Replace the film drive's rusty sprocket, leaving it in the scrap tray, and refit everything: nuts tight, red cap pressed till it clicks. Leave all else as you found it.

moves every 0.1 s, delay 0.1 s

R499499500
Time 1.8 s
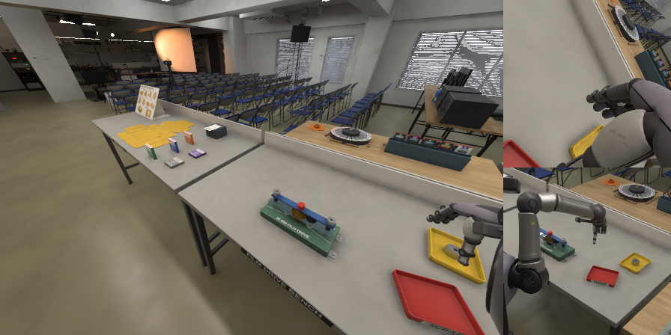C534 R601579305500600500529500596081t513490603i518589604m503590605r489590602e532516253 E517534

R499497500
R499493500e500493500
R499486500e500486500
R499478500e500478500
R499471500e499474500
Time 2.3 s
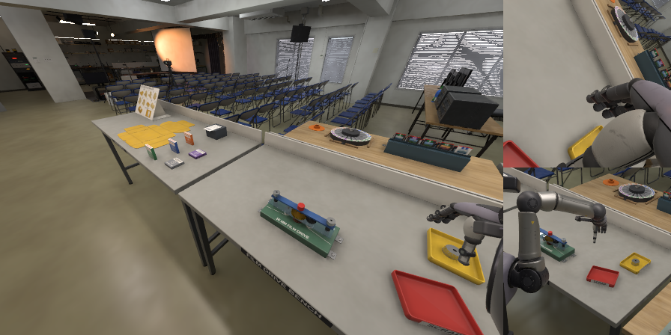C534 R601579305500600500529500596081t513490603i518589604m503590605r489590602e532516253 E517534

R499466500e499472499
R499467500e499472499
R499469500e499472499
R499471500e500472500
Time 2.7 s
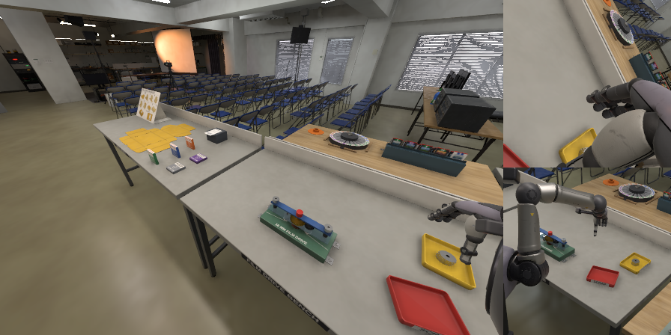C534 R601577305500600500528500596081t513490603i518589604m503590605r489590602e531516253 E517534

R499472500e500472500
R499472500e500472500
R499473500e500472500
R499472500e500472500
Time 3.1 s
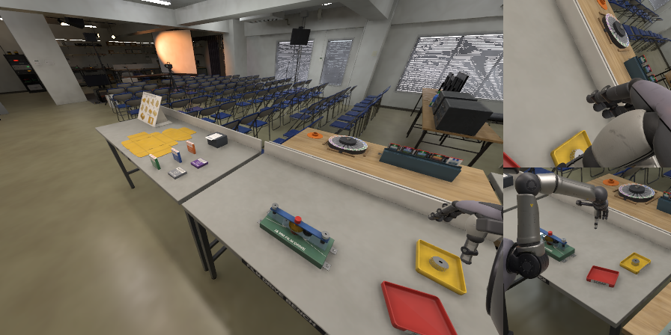C534 R601577305500600500529500596081t513490603i518589604m503590605r489590602e531516253 E517534

R499471500e500472500
R499471500e500472500
R499471500e500472500
R499473500e500472500
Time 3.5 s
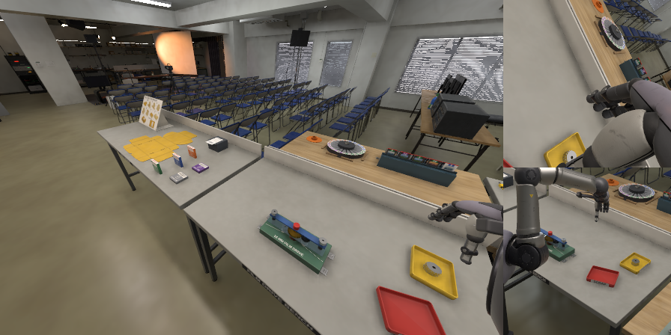C534 R601577305500600500529500596081t513490603i518589604m503590605r489590602e531516253 E517534

R499477500e501472501
R499484500e501478501
hold
hold
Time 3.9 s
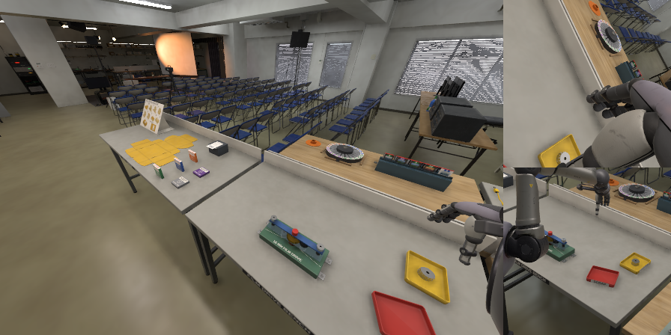C534 R601578305500600500529500596081t513490603i518589604m503590605r489590602e532516253 E517534

hold
hold
B501502499
B504508493
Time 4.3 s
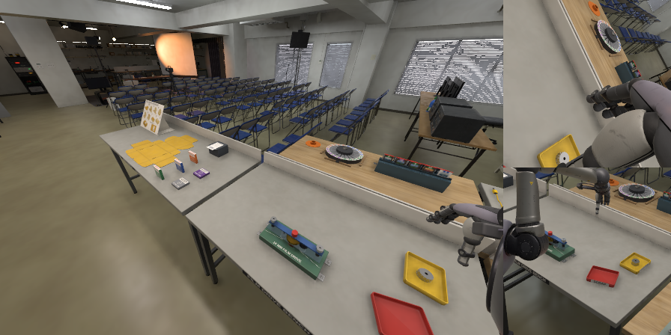C534 R601579305500600500529500596081t513490603i518589604m503590605r489590602e532516253 E517534

B508519483
B513530473
B518540464
B522548458
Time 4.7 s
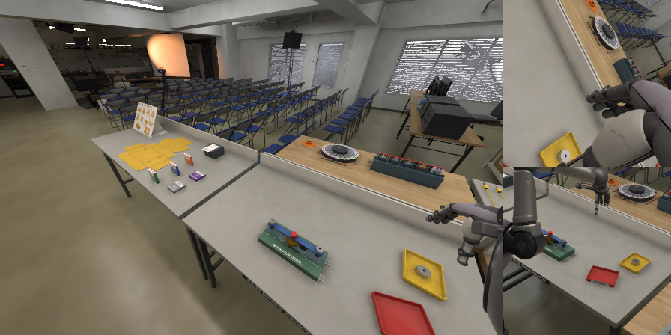C534 R600579305500600500529500596081t513490603i518589604m503590605r489590602e530516254 E517534

B525554452
B527557449
B528558447
B527557448
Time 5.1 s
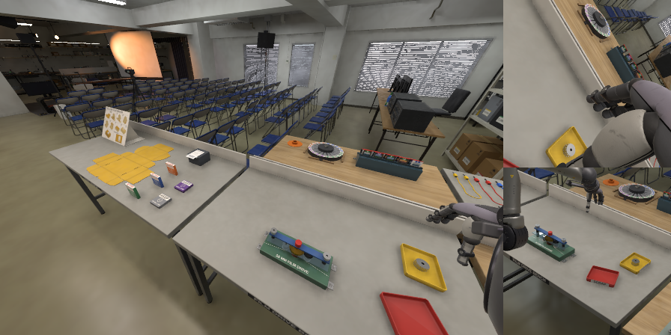C534 R601579305500600500529500596081t513490603i518589604m503590605r489590602e532516254 E517534

B525554451
B523549456
B519542463
B515533471
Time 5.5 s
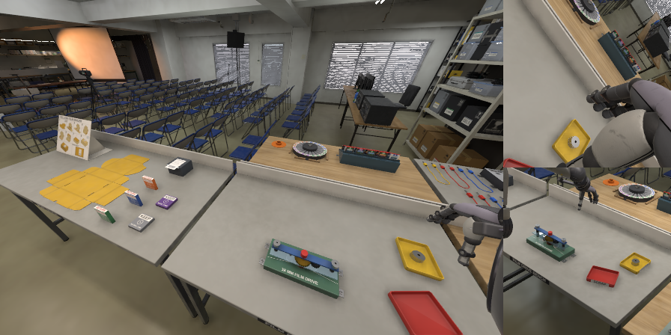C534 R601579305500600500529500596081t513490603i518589604m503590605r489590602e532516253 E517534

B510522480
B505511489
hold
hold
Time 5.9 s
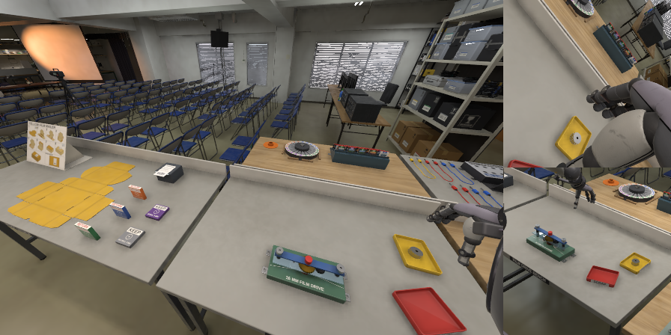C534 R601579305500600500529500596081t513490603i518589604m503590605r489590602e533516252 E517534

R500499498
hold
hold
hold
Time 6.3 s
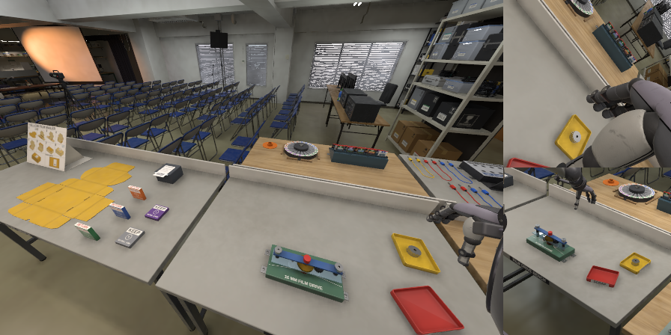C534 R601579305500600500529500596081t513490603i518589604m503590605r489590602e531516254 E517534

hold
hold
hold
Ri501500500r500491501
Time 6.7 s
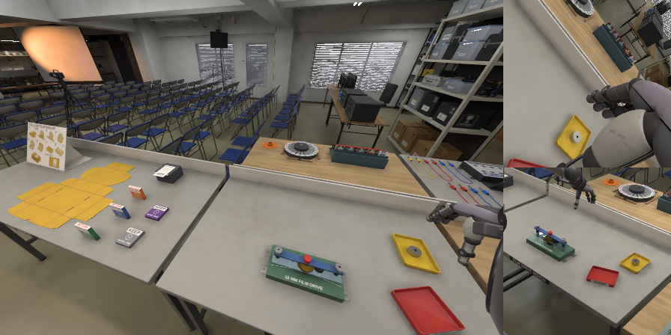C534 R601579305500600500529500596081t513490603i518589604m503590605r489590602e532516253 E517534

Rm501500500r500464495
Ri502500500m502500500r502446473
Rr502456456
Rr502479460
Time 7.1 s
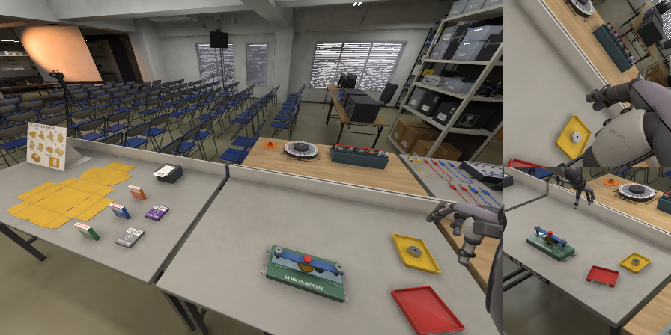C534 R601579305500600500529500596081t513490603i519589604m505590605r490544589e532516253 E517534

hold
hold
Rr500500497
R499501501
R498507503
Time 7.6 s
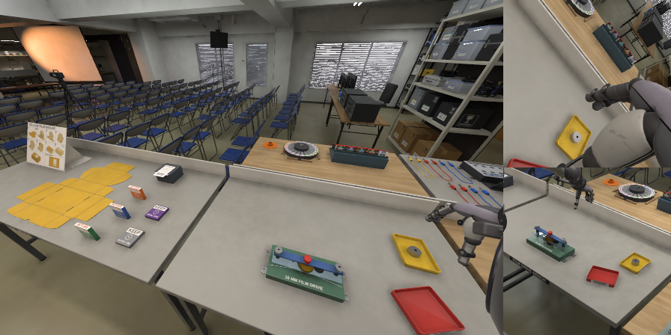C534 R601579305500600500529500596081t513489603i520589604m505590605r491534557e532516253 E517534

R498518507499500500500e508501503
R496531513497499501500e515501504
R492545518496499501500e523502506
R487558523496498502500e528504508
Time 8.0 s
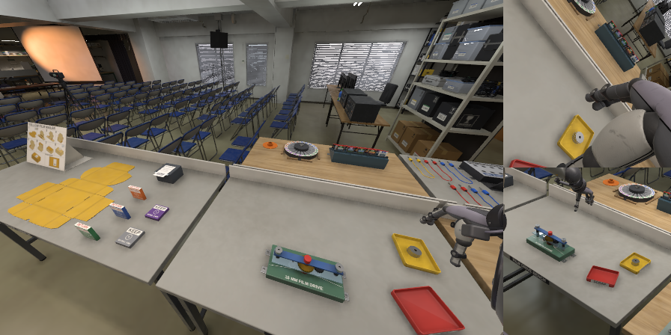C534 R601584307500600499528501596081t513489603i520589604m505590605r491534556e534516254 E517534

R479567525496498502500e534506509
R469573526496497502500e539508509
R459573525496497501500e542510508
R449570523497497501500e545513507
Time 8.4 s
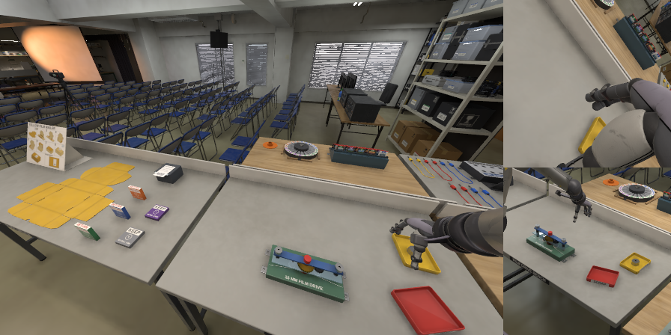C534 R595604315497600494526507596081t513489603i520589604m505590605r491534556e544518257 E517534

R441562520e547516506
R435550518500498501500
R433536515
R435520512502499500500e547523499
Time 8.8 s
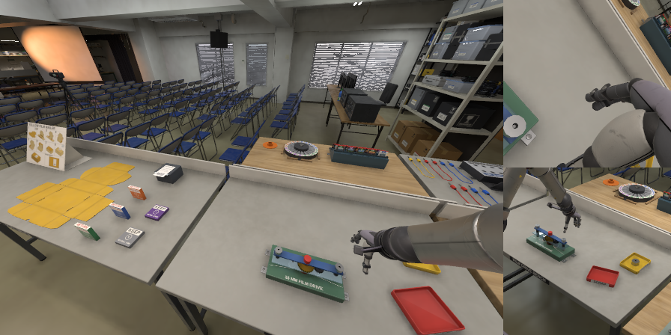C534 R577626322496599491523510597081t513489603i520589604m505590605r491534556e558522260 E517534

R441506510503500499500e545524497
R449493508504502498500e543524494
R458484505505503498500e538523493
R467478503505504498500e533522492
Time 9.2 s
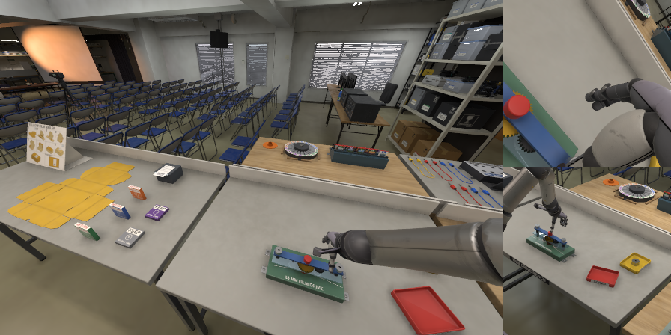C534 R558631325497600493523508597081t513489603i520589604m505590605r491534556e573530259 E517534

R476476502505504498500e528520492
R484477500504504498500e522517492
R490480499503503499500e517513493
R494485499502503499500e512509495
